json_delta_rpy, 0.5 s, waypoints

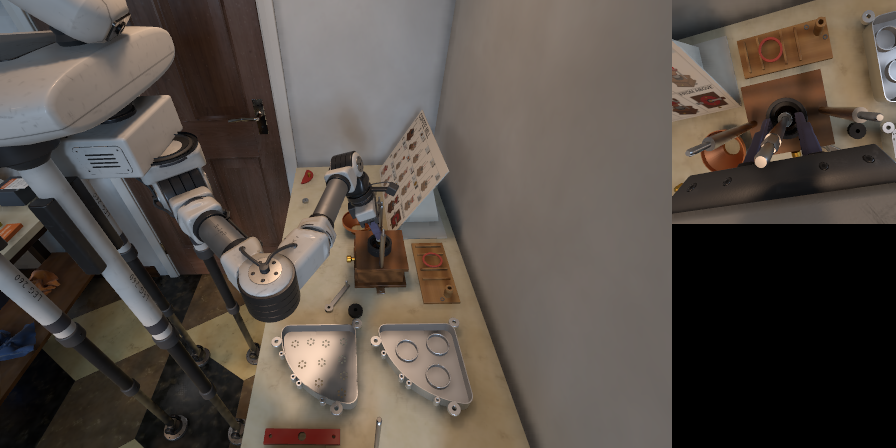R 692 72 158, 37 0 -93, 1 -100 0, 31. Base. Camera 622 -595 786, -5 74 -67, 100 2 -5

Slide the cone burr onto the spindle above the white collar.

{"arm": {"position": {"x": 0.6, "y": 7.5, "z": 117.9}, "grip": 0.49}, "base": {"forward": 0.0, "left": 0.6, "turn_left": 0.0}}
